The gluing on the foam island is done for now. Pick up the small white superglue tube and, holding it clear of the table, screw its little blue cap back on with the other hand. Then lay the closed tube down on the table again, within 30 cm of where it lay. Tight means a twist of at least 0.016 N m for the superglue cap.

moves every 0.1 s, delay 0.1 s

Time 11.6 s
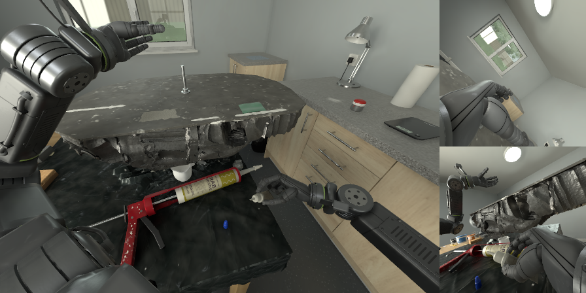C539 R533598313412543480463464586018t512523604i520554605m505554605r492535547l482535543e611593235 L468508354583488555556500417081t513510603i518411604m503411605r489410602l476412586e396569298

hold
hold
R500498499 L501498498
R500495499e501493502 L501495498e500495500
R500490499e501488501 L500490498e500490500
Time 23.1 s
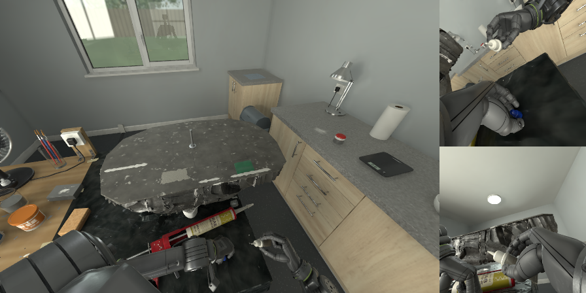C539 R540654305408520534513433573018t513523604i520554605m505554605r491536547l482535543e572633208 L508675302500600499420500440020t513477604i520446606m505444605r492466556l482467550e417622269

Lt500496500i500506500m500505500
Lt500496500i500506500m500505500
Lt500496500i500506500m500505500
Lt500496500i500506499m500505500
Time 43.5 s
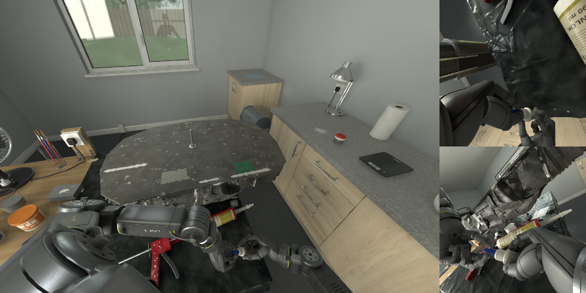C539 R524660301407520470470503595020t512527604i520559605m505559605r492534549l482534544e587624225 L515652298580555525528429564002t518469604i520453606m504456605r492464547l482465543e415604300

L499499498t500501500i500499500m500499500
L498498498t500502500i500499499m500498500
R502502500t502511497i499493498m500497499r500501499 L495496497498499499500t499502500i499498499m500497500
R507508503501500499500 L491493496494496498500t499502500i499497500m500496500
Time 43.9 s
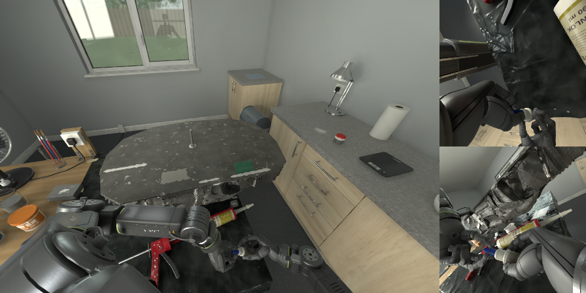C539 R524660301407520470470503595020t512527604i520559605m505559604r492534548l482535543e587624225 L515652297580555525528429564006t520471604i520451606m504455605r492464547l482465543e415604300

R507511505503499494500i499492498 L489489495489493496500t497509500i500491500m500489500r500501503l500502502
R502510506505497487500t502512496r500501500 L488483495486490495500t496512501i500489500m500486501l500501502
R495508506507495482500m500496499 L490479495484489495500t495509500r500502506l501502505
R490504505508495479500t502513496 L492475496484489495500t496504500m501494500r500501504l500501503
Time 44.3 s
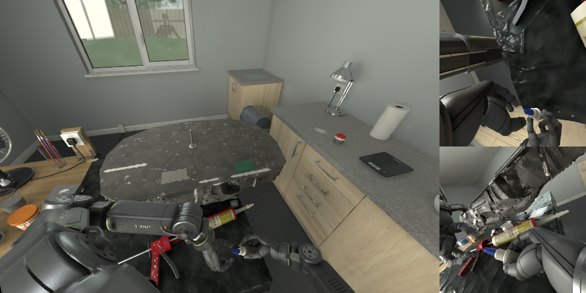C539 R525663302409529469468502595019t512527604i520559605m505559604r492535547l482535543e586623227 L511648296580554525519437575026t516480605i519442606m504443605r492465549l481466545e410599299

R487503504509495478500i499491498e512486514 L495474497484489495500
R486503504509495478500e512485516 L496476497486490495500r500500502l500500501
R486507503509495479500e508486518 L498481498489493496500t499500500i501500500l501500501
R487514503508495481500 Lr500500502
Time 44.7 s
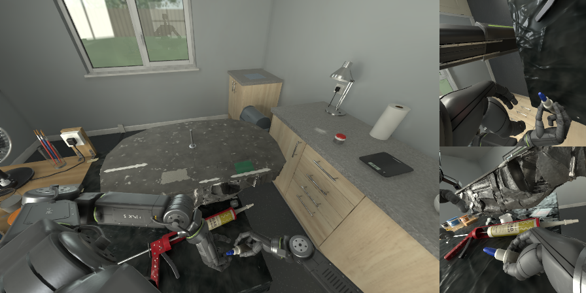C539 R521666304422554468463502593019t512527604i520559605m505559604r492536547l482535543e590619231 L509639296580555526506451587031t513482604i519439606m505439605r492466553l482467548e405591300

R491518502506496486500 L500495499497498499500r500500502l500500501
R495519500 Ll500500502
R498516498 L500499498
R500512498501500499500
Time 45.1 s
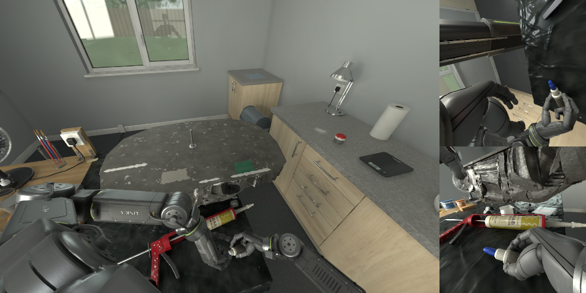C539 R518672305433567468459502591019t512528604i520559605m505559604r492536547l482535543e589617236 L509638296580555525503454589031t513483604i520439606m505439605r492466555l482467549e404589300

R500507499
hold
R500501499
hold
